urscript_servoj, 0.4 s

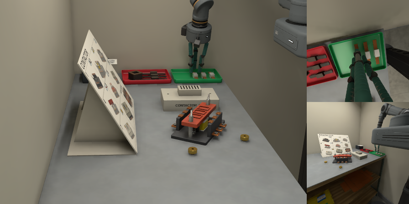R joints 90 -71 53 113 -57 17 88, 379 -334 890, 0 -21 -98, -87 -48 10, 26. Torso joints 877. Base. Camera 722 1446 1427, -9 -93 -36, -100 9 1
servoj([1.5785, -1.2357, 0.9321, 1.9772, -0.9940, 0.2935, 1.5366])
rq_move(203)
set_torso([0.877])
set_base([0.000, 0.000, 0.0000])

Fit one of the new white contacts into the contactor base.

servoj([1.6118, -1.2735, 0.9791, 1.9400, -1.0225, 0.2854, 1.5668])
